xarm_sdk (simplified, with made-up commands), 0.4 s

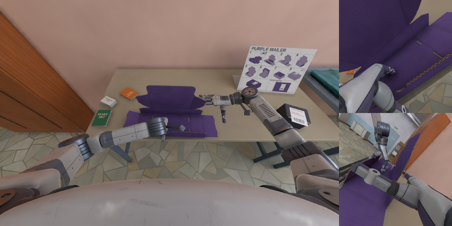R 536 -231 851, 4 42 -91, 10 90 42, 96, tips 123 19 41, 29 148 91, 5 153 102, -18 145 98, -39 125 83. L 423 31 803, -9 1 -100, -99 6 10, 96, tips 16 8 123, 21 -104 125, 4 -107 125, -12 -106 121, -28 -103 103. Base. Head 0 54. Camera 121 0 1402, 58 0 -81, 0 -100 0
right.set_servo_cartesian([535.7, -230.6, 851.5, 155.0, -0.1, 173.8])
right.set_gripper_position(850)
right.move_thumb(123.4, 18.9, 41.0)
right.move_index(28.8, 148.0, 91.1)
right.move_middle(4.6, 153.1, 102.0)
right.move_ring(-17.6, 144.9, 97.6)
right.move_little(-38.9, 125.2, 82.6)
left.set_servo_cartesian([422.7, 31.2, 802.7, 174.5, 0.1, -93.4])
left.set_gripper_position(850)
left.move_thumb(15.6, 8.3, 123.3)
left.move_index(21.1, -104.2, 124.7)
left.move_middle(3.8, -106.9, 125.2)
left.move_ring(-12.3, -106.3, 121.2)
left.move_little(-28.2, -103.1, 103.0)
base.move(0.0, 0.0, 0.0)
head.move(0.0, 54.3)

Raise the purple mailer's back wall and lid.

right.set_servo_cartesian([510.0, -229.6, 847.3, 154.8, -0.2, 176.0])
right.set_gripper_position(847)
right.move_thumb(123.5, 18.9, 41.1)
right.move_index(28.2, 152.5, 84.1)
right.move_middle(4.7, 153.0, 102.2)
right.move_ring(-17.8, 144.7, 97.7)
right.move_little(-39.0, 125.3, 82.5)
left.set_servo_cartesian([419.7, 31.8, 793.9, 171.9, 0.1, -93.7])
left.move_thumb(15.3, 7.8, 123.4)
left.move_index(21.2, -106.0, 124.5)
left.move_middle(5.7, -103.0, 127.1)
left.move_ring(-12.2, -106.5, 121.1)
left.move_little(-28.3, -104.2, 102.4)
head.move(-0.2, 54.3)
